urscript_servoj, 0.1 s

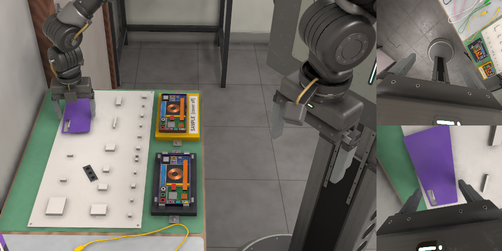R joints 70 68 -112 67 -50 7 38, 406 -651 30, 0 0 -100, -83 56 0, 91. L joints 129 21 -93 130 -74 34 -157, 368 120 445, 0 0 -100, 0 -100 0, 110. Torso joints 866. Base. Camera 840 398 957, -48 -57 -67, -77 63 1
servoj([1.2297, 1.1855, -1.9595, 1.1730, -0.8658, 0.1302, 0.6580]) # right
rq_move(45) # right
servoj([2.2449, 0.3668, -1.6228, 2.2609, -1.2889, 0.6017, -2.7465]) # left
rq_move(0) # left
set_torso([0.866])
set_base([0.000, 0.000, 0.0000])

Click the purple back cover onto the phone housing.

servoj([1.2071, 1.1720, -1.9585, 1.1528, -0.8460, 0.1363, 0.6578]) # right
servoj([2.2451, 0.3672, -1.6224, 2.2620, -1.2886, 0.6017, -2.7455]) # left
set_base([0.000, 0.000, 0.0004])
